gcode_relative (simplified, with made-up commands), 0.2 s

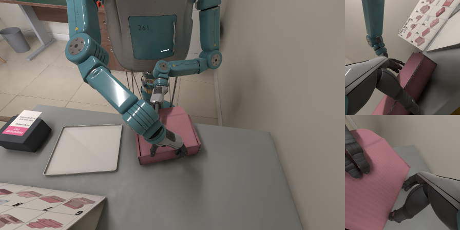R 612 -46 813, 5 -20 -98, 13 97 -19, 74, tips 14 1 124, 21 90 126, 4 90 125. L 450 -40 802, 57 0 -82, -77 34 -54, 96, tips 15 15 122, 21 -107 124, 4 -107 125. Base. Camera 854 -110 1333, -61 19 -77, 24 97 5

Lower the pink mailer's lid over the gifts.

T1 G91 G1 X0.0 Y0.0 Z0.0 A0.0 B0.0 C0.0 S58.5
T1 M100 (thumb) -0.1 2.2 -0.1
T1 M100 (index) -0.1 -1.8 0.0
T1 M100 (middle) 0.0 -1.2 0.0
T2 G91 G1 X-5.5 Y0.6 Z4.4 A-0.1 B5.8 C0.0 S92.4
